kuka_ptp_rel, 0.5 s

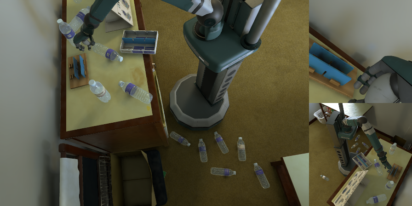R joints 34 48 87 5 -2, 630 -366 1068, 2 -4 -100, 85 -53 4, 22, tips 15 28 124, 21 65 125, 4 66 126. Torso joints 815. Base. Camera 534 508 2001, -8 -36 -93, -86 49 -12

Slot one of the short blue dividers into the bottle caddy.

PTP_REL {A1 -2.82, A2 5.94, A3 -11.02, A4 0.91, A5 -11.36}
